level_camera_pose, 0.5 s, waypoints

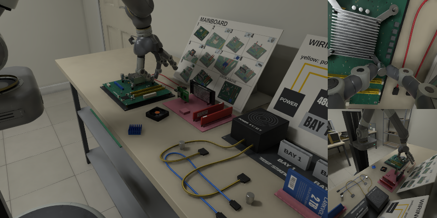R -55 375 998, 12 99 12, 73 -17 67, 11, tips 0 -20 175, 30 105 171, 0 15 178, -30 104 172. Camera 434, -1 47 88, 100 2 0
R486594499512599512573483567011t500500500i500500500m500500500r500500500

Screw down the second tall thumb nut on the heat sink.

R486594500515598508587483546000t500505498i500494504m500491497r500490505
